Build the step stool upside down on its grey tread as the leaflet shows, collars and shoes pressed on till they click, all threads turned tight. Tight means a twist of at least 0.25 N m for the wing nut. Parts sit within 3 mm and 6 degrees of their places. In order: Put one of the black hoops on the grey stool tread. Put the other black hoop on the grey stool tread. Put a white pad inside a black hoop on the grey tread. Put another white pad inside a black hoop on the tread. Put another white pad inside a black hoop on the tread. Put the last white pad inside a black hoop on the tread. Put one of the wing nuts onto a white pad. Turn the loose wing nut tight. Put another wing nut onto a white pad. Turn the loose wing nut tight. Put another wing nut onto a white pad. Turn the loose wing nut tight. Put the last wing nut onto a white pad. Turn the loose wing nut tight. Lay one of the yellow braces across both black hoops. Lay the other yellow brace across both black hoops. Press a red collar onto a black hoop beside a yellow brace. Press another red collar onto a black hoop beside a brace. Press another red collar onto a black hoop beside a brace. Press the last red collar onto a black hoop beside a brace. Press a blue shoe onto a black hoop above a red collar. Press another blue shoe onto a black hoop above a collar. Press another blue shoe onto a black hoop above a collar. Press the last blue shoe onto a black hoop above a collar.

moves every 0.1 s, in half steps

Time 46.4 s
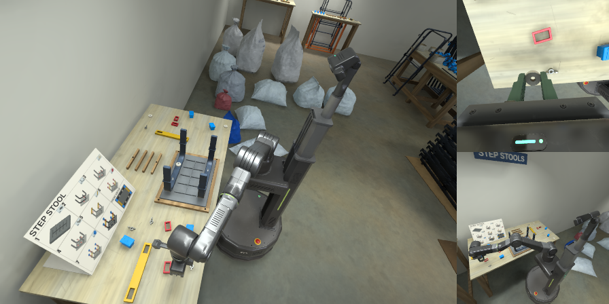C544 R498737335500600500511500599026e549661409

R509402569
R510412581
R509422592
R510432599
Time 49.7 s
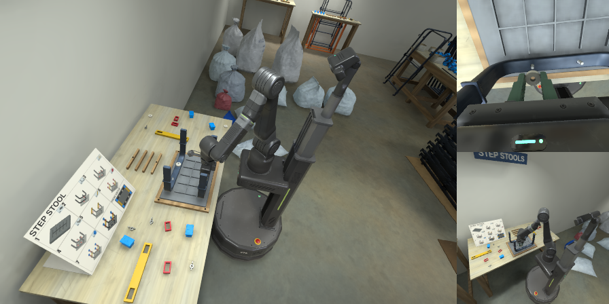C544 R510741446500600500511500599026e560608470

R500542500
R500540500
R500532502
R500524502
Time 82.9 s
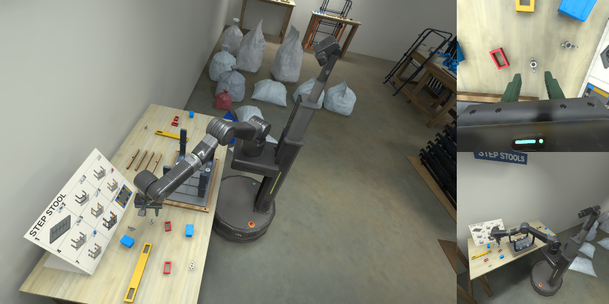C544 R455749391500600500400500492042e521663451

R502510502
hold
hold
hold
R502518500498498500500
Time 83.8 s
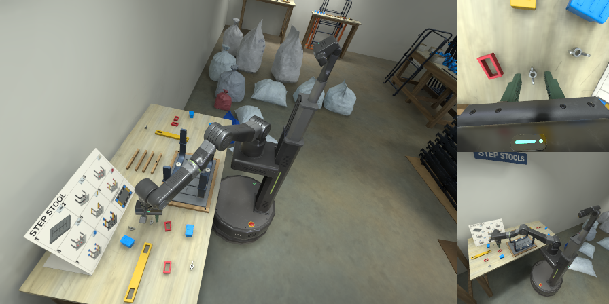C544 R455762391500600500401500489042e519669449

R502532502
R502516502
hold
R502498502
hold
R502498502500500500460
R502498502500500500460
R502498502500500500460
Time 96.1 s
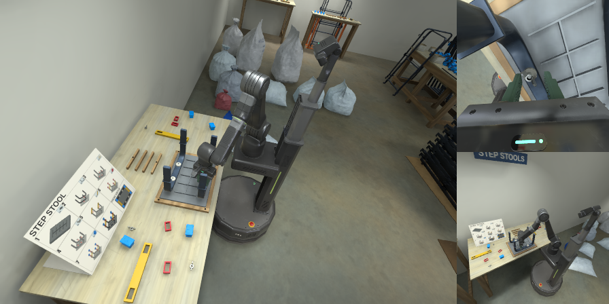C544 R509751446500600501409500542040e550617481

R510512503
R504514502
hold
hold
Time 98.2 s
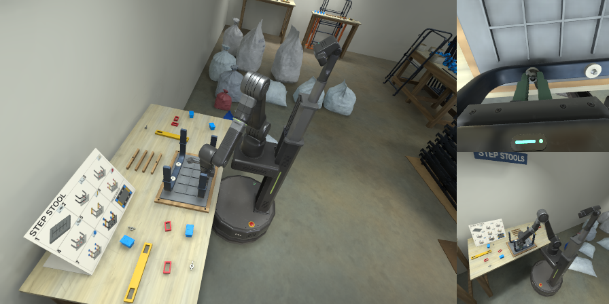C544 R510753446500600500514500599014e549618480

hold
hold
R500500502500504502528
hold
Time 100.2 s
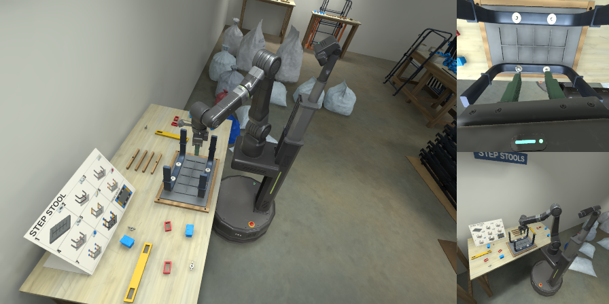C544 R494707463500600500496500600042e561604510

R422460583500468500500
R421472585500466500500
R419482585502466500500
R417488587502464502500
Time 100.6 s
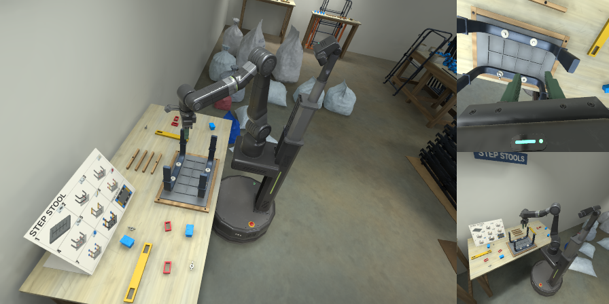C544 R479700479501600499475501597042e555605514

R415494588500462502500
R417500587500460502500
R417504587500460502500
R417508587502462502500
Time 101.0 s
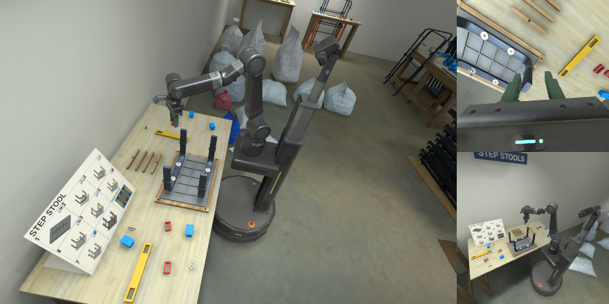C544 R461699498500600499448501585042e543608516

R419510587502462500500
R419512585500460500500
R419514585500460502500
R421520585500462502500
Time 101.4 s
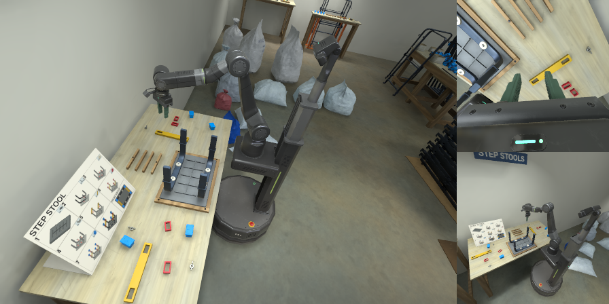C544 R442702517501600499425501567042e528614520

R421524585500464502500
R423530585500466502500
R424538583502468502500
R426548578502470502500
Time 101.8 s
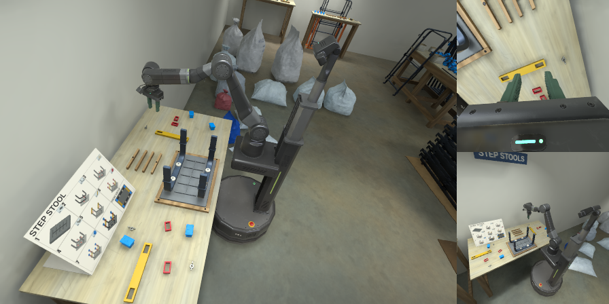C544 R423709538500600500409500542042e511625526

R430556574500472500500
R437566569500476500500
R442578563500480502500
R451592550500484502500
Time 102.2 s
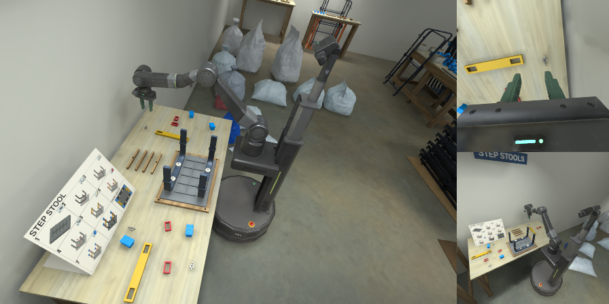C544 R410721551501600500403501526042e495641533

R462600540500486502500
R477596525500488502500
R487582513500492502500
R495560507
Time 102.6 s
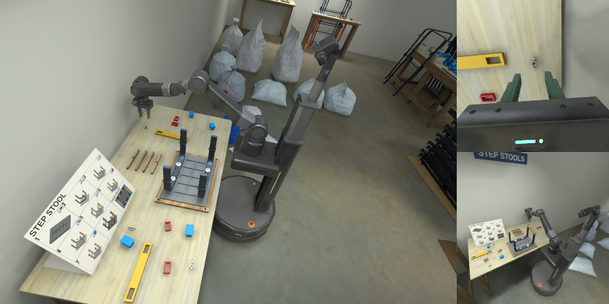C544 R402744559500600500401500515042e486655537

R500540502500498502500
R502518500
hold
hold
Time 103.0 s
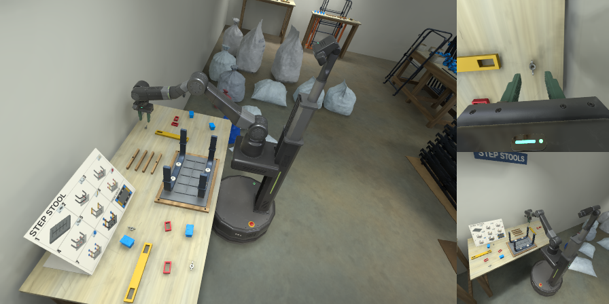C544 R401750560500600500401500514042e485657537

hold
hold
R502498498
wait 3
R502522500
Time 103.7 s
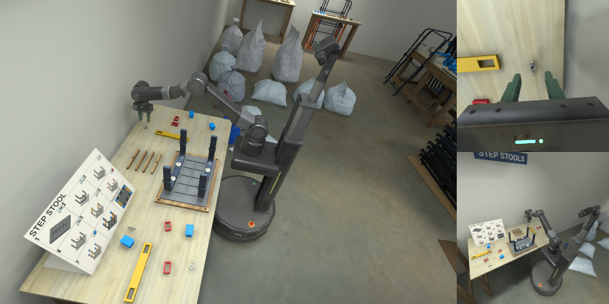C544 R401750559500600500401500514042e485657537

R504544502500502500500
R504556502
R502554502502502500500
R502546502
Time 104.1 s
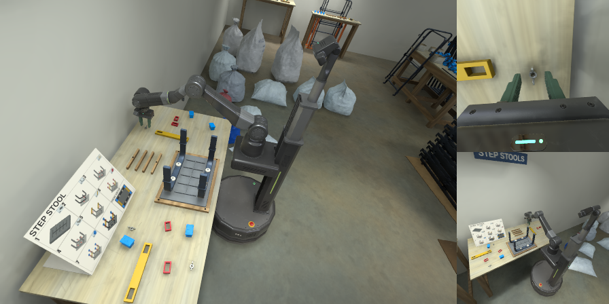C544 R402762560500600500401500516042e482662537

R502534500500500500500
R502516500
R500504500
hold
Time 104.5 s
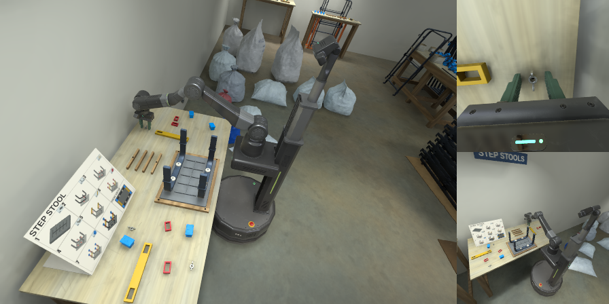C544 R402766560500600500401500516042e481665537

hold
R502498500500500500460
R502498500500500500460
R502498500500500500460
hold
R502498500500500500470
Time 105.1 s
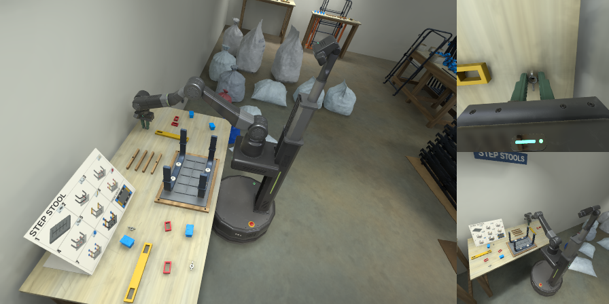C544 R402766560500600500401500516015e481665537

hold
R502494500
R502474500
R506448495500502502500
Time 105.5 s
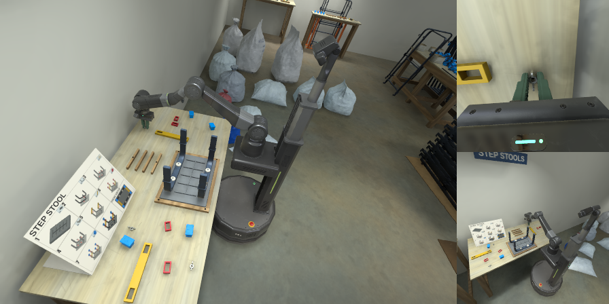C544 R402765560501600500401501516015e482664537

R518422480500508502500
R532406462500512500500
R545404449500518498500
R554410438500522498500
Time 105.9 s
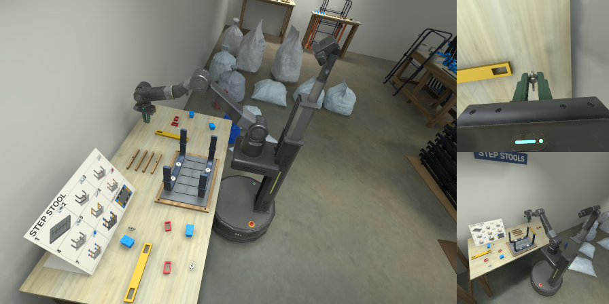C544 R406748554499600500403499522015e490648533

R559418431500526500500
R563422429500530500500
R564426427500532498500
R564430425500534498500
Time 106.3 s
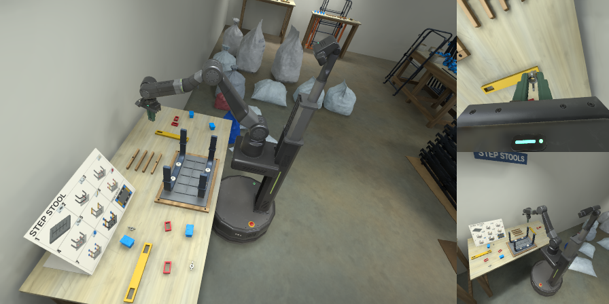C544 R421728537500600501411499545015e504631525

R564432425500536500500
R566432424498538500500
R568434424498540498500
R568436422500542498500
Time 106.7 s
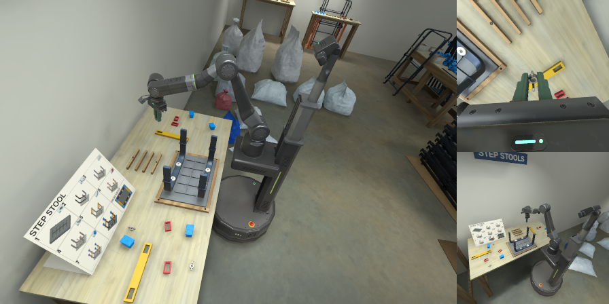C544 R435714520500600500427500569015e520619519

R568440420500542500500
R572446418500542500500
R573458416500542498500
R575472413498540498500
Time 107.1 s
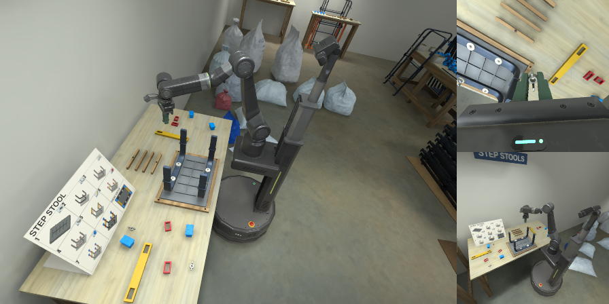C544 R448704505500600501449499586015e536611514

R575496413498540500500
R573520416500538500500
R563556429500530500500
R548584444498524500500
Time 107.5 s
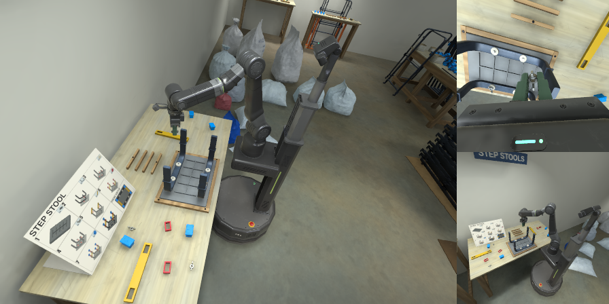C544 R465707484500600501477499597015e544609510

R534604462498520500500
R522608478498516500500
R513602489500512500500
R508588495500508500500
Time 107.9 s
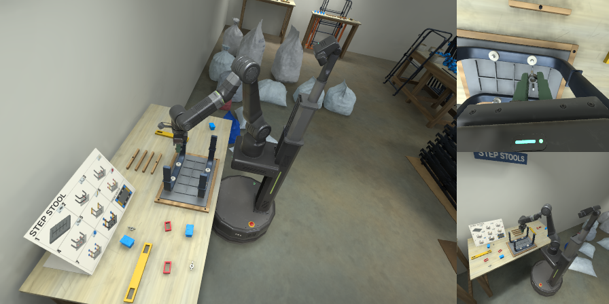C544 R470730478500600501490499600015e538613502

R504562498498504500500
R504540502498502500500
R502518502
R502504502
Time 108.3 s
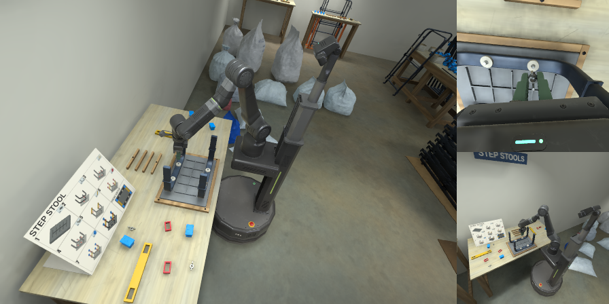C544 R471741478500600500492500600015e532617499

hold
hold
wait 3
R500498504
hold
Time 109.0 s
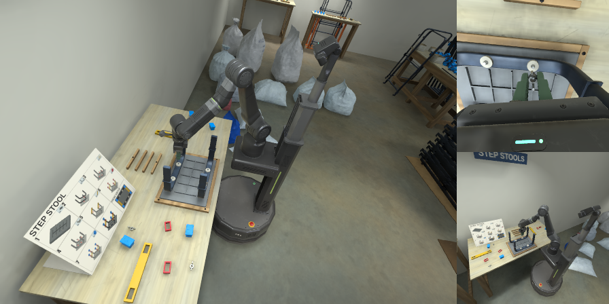C544 R471741478500600500492500600015e533616499

hold
hold
R502520502
R502540502
R502548502
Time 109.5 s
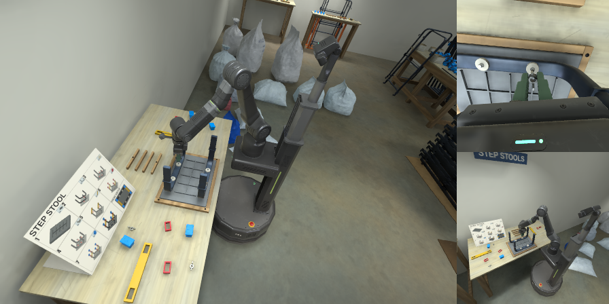C544 R471746478500600500492500600015e530618497

R502542500
R502530502
R502520502
hold
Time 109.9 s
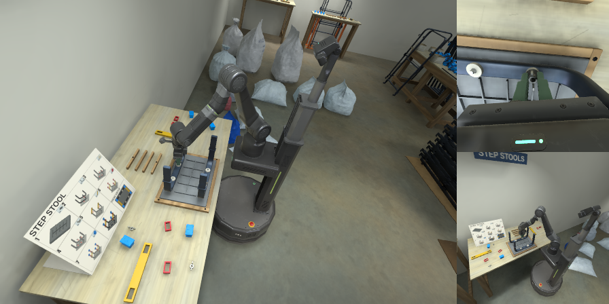C544 R471752478500600500492500600015e526622495

hold
R502502502500540500500
R502502502500578500500
R502502502500592500500
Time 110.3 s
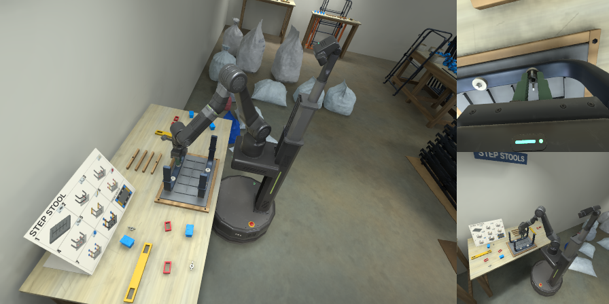C544 R471753478500600500520500598015e526622495

R502502502500594500500
R502502502500594500500
R502502500500594500500
R502502500500594500500
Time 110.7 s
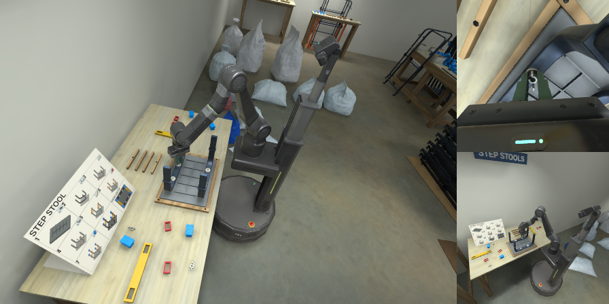C544 R471753478500600500583500555015e526622495

R502502500500588500500
R502502500500556500500
hold
hold
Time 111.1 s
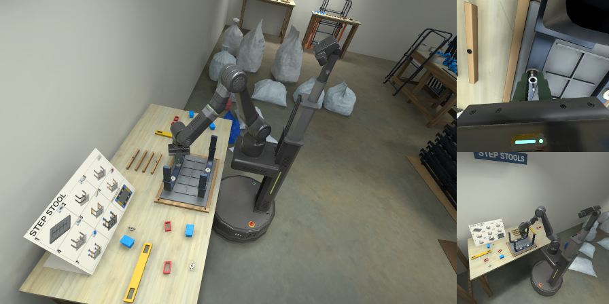C544 R471753478500600500597500525015e526621495

hold
R502502500500502500525
hold
hold
hold
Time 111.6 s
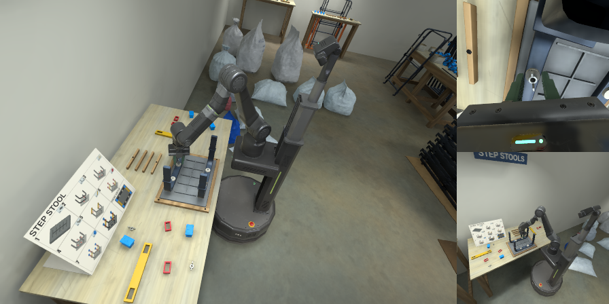C544 R471753478500600500597500524040e526622495

hold
R502496502
R502490502
R502480502
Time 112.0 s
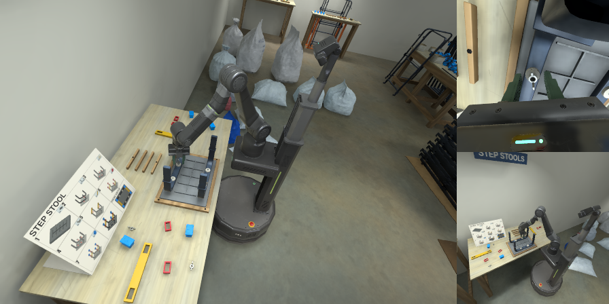C544 R471752478500600500597500524040e526621495

R499478488500494500500
R492488463500486500500
R481498454500480500500
R468500467500480500500
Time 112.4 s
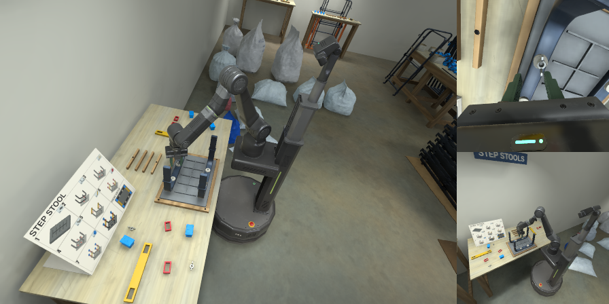C544 R468750471500600500594500535040e527622492

R461498494500480500500
R456498521500478500500
R468500540500478500500
R487498550498478500500
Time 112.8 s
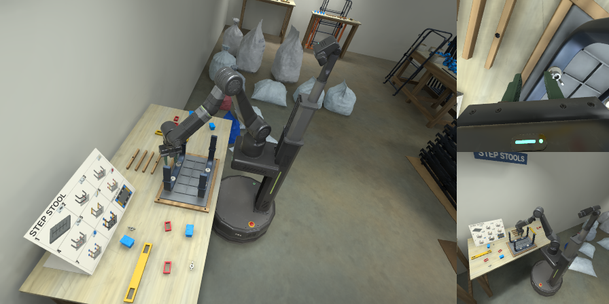C544 R460750475500600500587499549040e522625493

R515498547500478500500
R537498530500480502500
R551498505500480502500
R554500478500478500500
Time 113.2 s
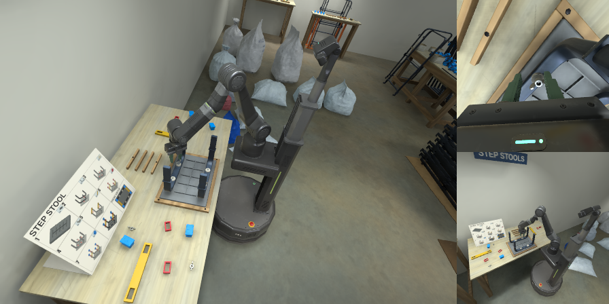C544 R468750479499600500578501562040e525621497

R544500457500478500500
R524500447500480498500
R499498452500480498500
R474500467500478500500
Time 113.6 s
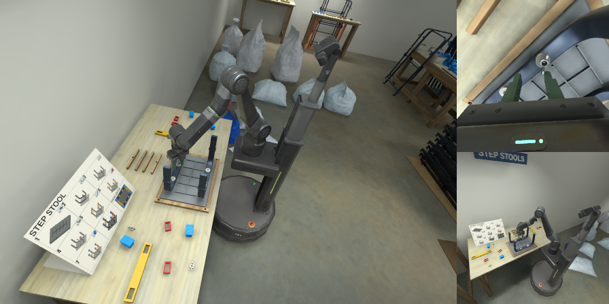C544 R471750469500600500567499574040e528622492

R459500488500478500500
R451498513498480500500
R461498534498480500500
R481498546500478502500
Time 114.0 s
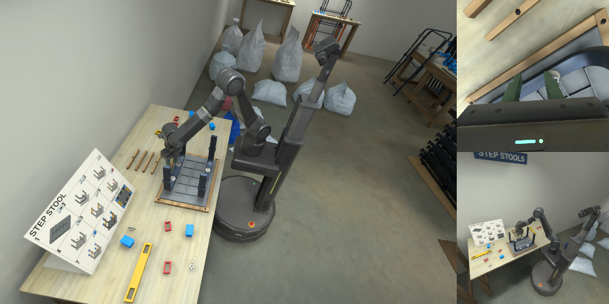C544 R462750471501600500556500583040e523625492

R509498543500478502500
R538498532500478500500
R554498514500480500500
R561500491502480500500
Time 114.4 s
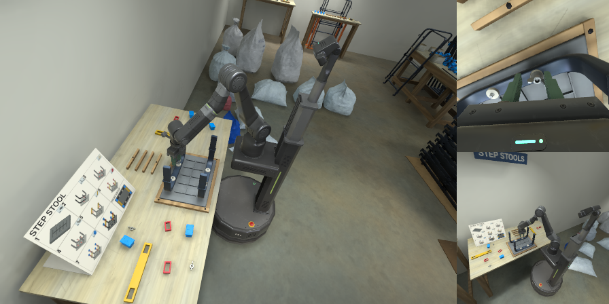C544 R469750477500600500540500592040e526621495

R553500470502478500500
R533500456500478500500
R503498455500480500500
R476498464500480498500
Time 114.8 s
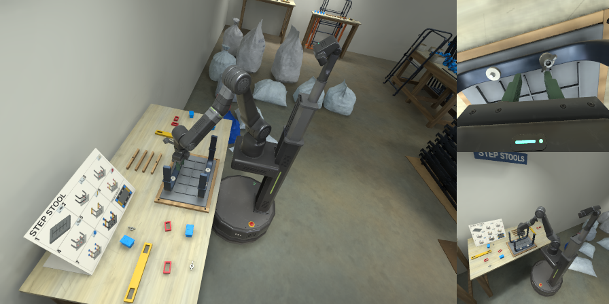C544 R474750469500600501525499597040e530621491

R458498482498478498500
R448500506498478500500
R457500527498480502500
R478500543500480500500
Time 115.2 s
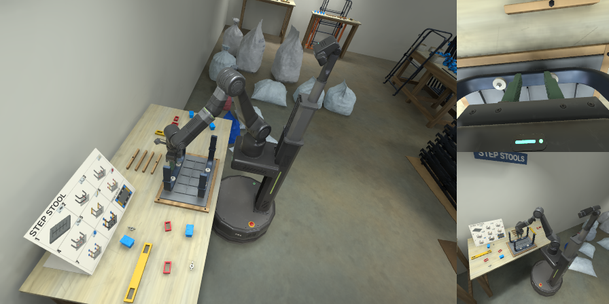C544 R465751470500600500509500600040e524624491

R509498545500478500500
R536498538500478502500
R555498524500478502500
R565498503502478500500
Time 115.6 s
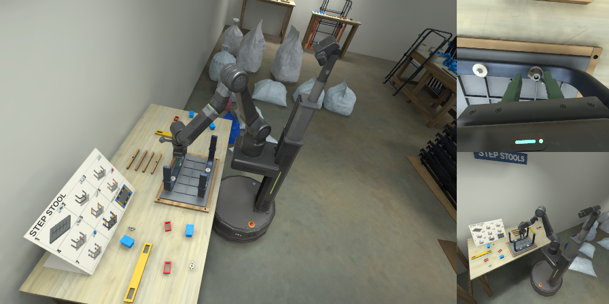C544 R472751477500600500492500600040e527621495

R556498482502480498500
R534498464500480500500
R506500459500480500500
R478500460500480500500
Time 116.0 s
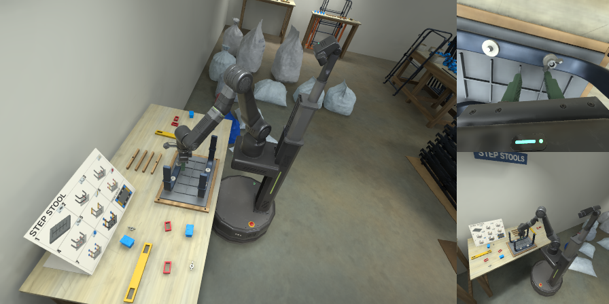C544 R477751469500600501477499597040e531620492

R459500474498478498500
R449500497498478500500
R458500519498478500500
R478498539500478500500
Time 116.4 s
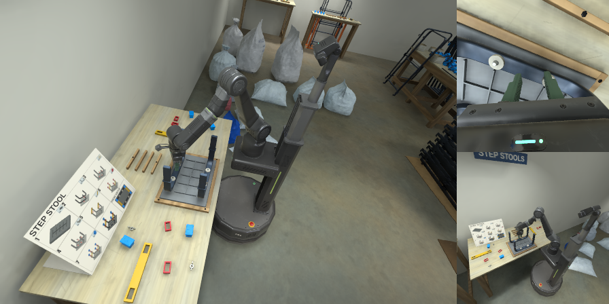C544 R469751469501600500463500593040e526623491

R505498546500480502500
R533498541500480502500
R533500531500484500500
R513500523
